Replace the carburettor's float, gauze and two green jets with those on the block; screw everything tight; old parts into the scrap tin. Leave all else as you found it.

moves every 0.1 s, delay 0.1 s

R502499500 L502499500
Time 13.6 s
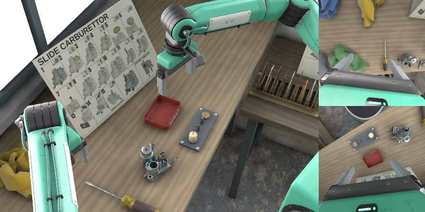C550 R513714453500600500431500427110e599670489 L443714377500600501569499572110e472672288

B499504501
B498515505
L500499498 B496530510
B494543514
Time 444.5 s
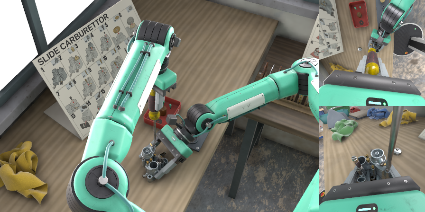C550 R492760409427547450444500583075e618724470 L498701423497600496583500444031e475658336

L501499498500447500500
L501500498500452500500e502495499
L500500499500470500500
L500500499501489500500
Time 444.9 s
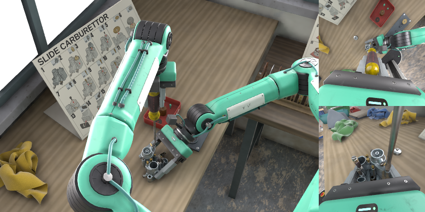C550 R492760409427547450444500583075e618724470 L498701423501600495599500513031e476655335

L499501498
L498500497
L497500497
L498500497
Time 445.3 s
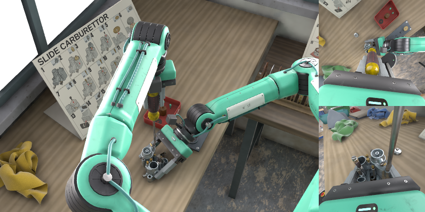C550 R492760409427547450444501583075e618724470 L497701422502600496598499517031e475655334

L500501498
L501501499
L501500499
hold
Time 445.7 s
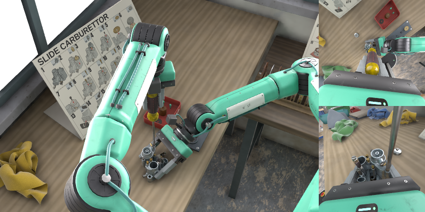C550 R492760409427547450444501583075e618724470 L497702422501600496598499517031e475656334

hold
L501499499500522500500
L501499499500545500500e500508505
L500499499500553500500
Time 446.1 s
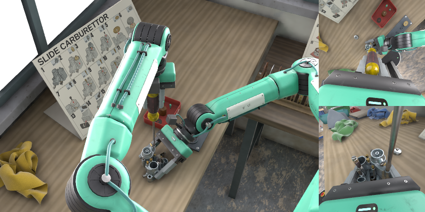C550 R492760409427547450444501583075e618724470 L497702422499600495599500485031e475657335

L500499499500553499500e498509503
L500499499500553499500
L501499499500554499500e496509501
L501499499500554499500
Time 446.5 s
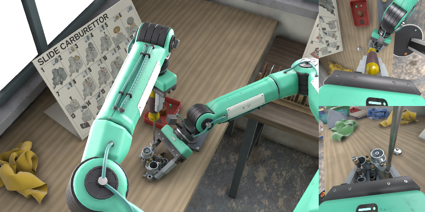C550 R492760409427547450444500583075e618724470 L497702423495600497557500418031e473660336

L501500499500553499500e495509500
L501500499500553499500
L501500499500554499500
L501500499500554499500e495511499
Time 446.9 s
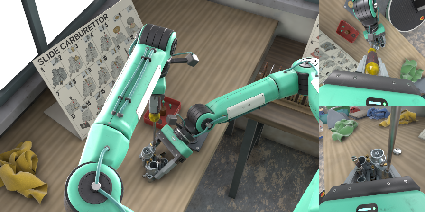C550 R492760409427547450444501583075e618724470 L497702423494600502481500402031e471664335

L500499499499553499500
L501499499499553499500e496510500
L501500498500554499500
L501500498500554499500e496510500
